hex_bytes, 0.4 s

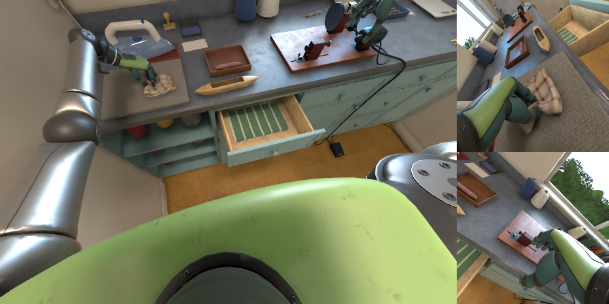R 425 302 561, 0 100 1, -28 -1 96, 74, tips 15 2 124, 21 91 125, 4 91 125, -13 92 122, -27 93 108. L -337 492 531, 2 100 2, -90 3 -44, 4, tips 14 -34 126, 21 -53 126, 4 -53 126, -12 -47 122, -28 -49 109. Camera 1427, 0 92 39, 100 0 0

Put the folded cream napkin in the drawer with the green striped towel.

8018018008008008003A68008008008008008008008008008008008008008008007FE7A96119097F3802FFF81673D7C17F78477D680980D7E1800800800800800800
